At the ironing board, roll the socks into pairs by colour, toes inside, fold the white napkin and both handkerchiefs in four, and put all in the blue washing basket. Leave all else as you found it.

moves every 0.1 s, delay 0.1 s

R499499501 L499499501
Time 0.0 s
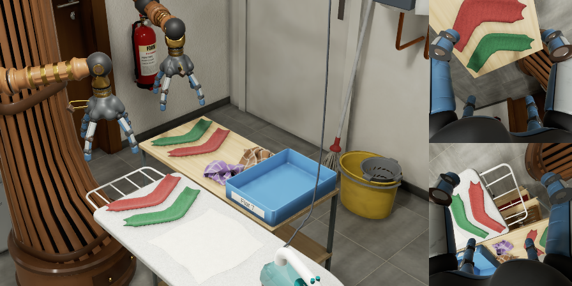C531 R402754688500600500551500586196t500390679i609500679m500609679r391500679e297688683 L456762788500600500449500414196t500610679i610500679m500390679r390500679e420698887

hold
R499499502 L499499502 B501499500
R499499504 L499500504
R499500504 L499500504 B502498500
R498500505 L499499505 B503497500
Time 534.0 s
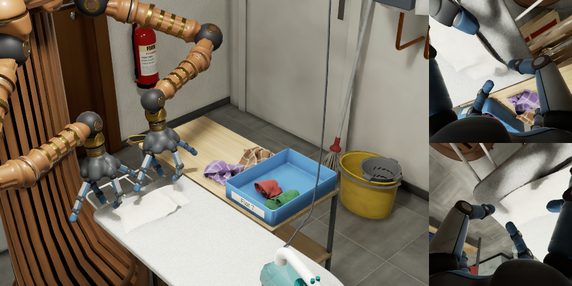C531 R401788647510599492577487437040t500471679i646500658m500530679r354500657e330710569 L450788688510599492426513566055t500537679i646500657m500463679r355500657e488698786

R484486468505500506500 L504489491505512505500
R486489469503500504500 L504493492504514503500e505486485
R488492471501500502500 L503495492502515501500e505486487
R490493472501500501500 L501496493501516501500e504487488
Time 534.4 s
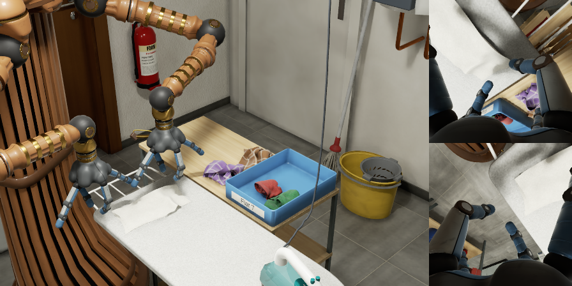C531 R395783633503600498577497437040t500471679i646500657m500530679r354500657e315696565 L452784684503600497440504580056t500538679i646500657m500462679r355500657e490692779

R491493473 L500497493501517501500
R492494473 L499497493500517500500
R494495474500500501500 L498497493500517500500
R495496475e487480499 L498498493501517500500
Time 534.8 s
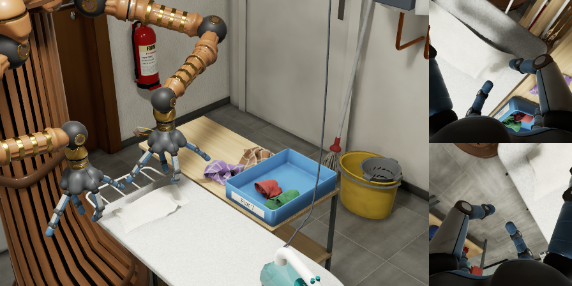C531 R391780620502600499577498437040t500471679i646500657m500530679r354500657e304685565 L452783680501600498463502593056t500538679i646500657m500462679r355500657e491688774

R495496477e488481500 L498499493501516500500
R496496479500500501500 L496499493501516501500
R497496481 L496498493501517501500
R497496484 L496498493501517500500e500492484
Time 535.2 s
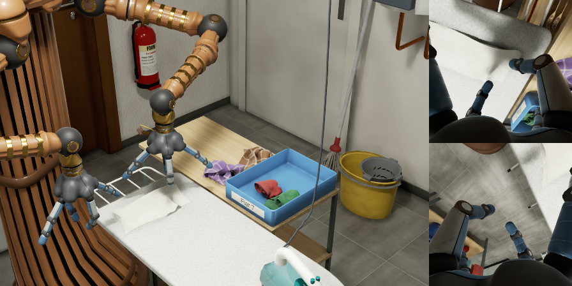C531 R389779610500600500577499437040t500471679i646500657m500530679r354500657e299678566 L451783677500600500488500599056t500538679i646500657m500462679r355500657e491685768

R497496485 L495499493500517500500e500492485
R497497486500500500500 L494500492500517500500e499495485
R497497488 L493500492500516500500e498497484
R498497488 L493501492500516500500e498497485
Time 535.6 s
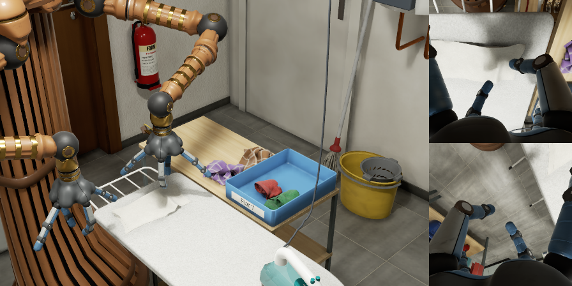C531 R388777603500600500578500437040t500471679i646500657m500530679r354500657e295674566 L449783673500600501515499599056t500538679i646500657m500462679r355500657e491682762

R498497488 L492502491500517500500e498498485
R498497489 L491502491499517500500e497498484
R498497490 L490502490499517500500
R498497491 L490503490500516500500
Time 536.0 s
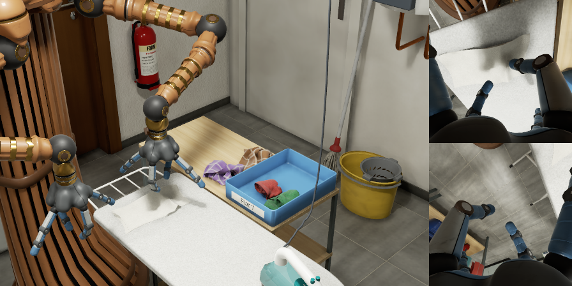C531 R387777597500600500578500437040t500471679i646500657m500530679r354500657e293671567 L445784668500600500540500592056t500538679i646500657m500462679r355500657e490681755

R499497492 L489505490500516500500
R499497493 L489505490500517500500
R500498494 L488505490499517500500
R500498496 L489504490499515500500e495499483
